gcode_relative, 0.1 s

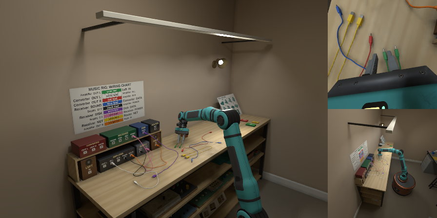R 710 -282 50, -15 51 -85, 96 28 0, 27. Camera -100 1122 733, 55 -80 -24, -82 -57 -1

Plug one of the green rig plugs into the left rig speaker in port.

G91 G1 X0.0 Y0.1 Z0.0 A0.0 B0.0 C0.0 S27.5
